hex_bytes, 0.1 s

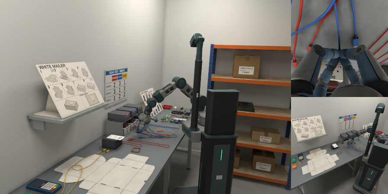R -30 680 1934, -35 94 1, -68 -25 -69, 7, tips 0 -11 155, 10 0 155, 0 15 157, -15 0 157. Base. Camera 731, 1 20 98, 100 -3 0

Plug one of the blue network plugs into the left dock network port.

7AB8337FC82F7C48BEFFF8008177F08008008008007F37F98138007F9800800800
